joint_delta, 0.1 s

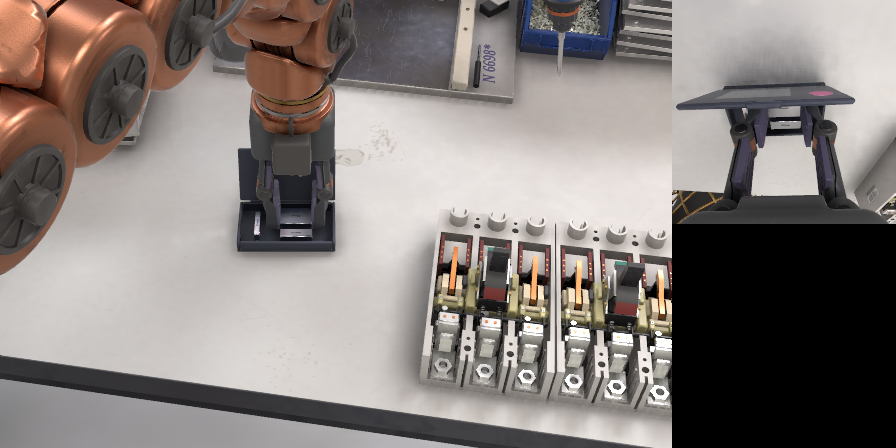R joints -46 21 10 10 -9 25 -23, 615 364 21, 0 0 -100, 81 -59 0, 29. Torso joints 548. Camera 276 -159 675, 40 55 -73, 81 -59 1

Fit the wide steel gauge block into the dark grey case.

R500501500500500500500515
